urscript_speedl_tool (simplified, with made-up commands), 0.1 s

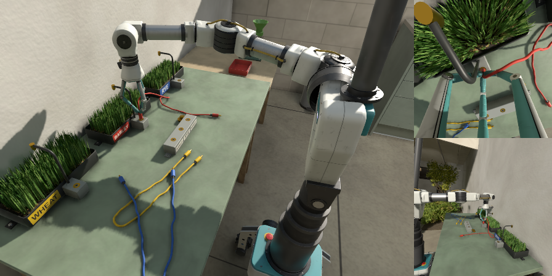R -269 581 859, 0 100 0, 97 0 26, 3, tips 0 -8 198, 7 5 198, -7 4 198. Base. Camera 666, 1 65 76, 100 -2 0

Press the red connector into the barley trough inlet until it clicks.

speedl(in_tool([0.001, 0.002, 0.026, 0.00, 0.00, 0.00]), a=5)
rq_move(236)
set_thumb([0.000, 0.012, -0.002])
set_index([-0.013, -0.007, -0.011])
set_middle([0.010, -0.010, -0.001])
set_base([0.000, 0.000, 0.00])
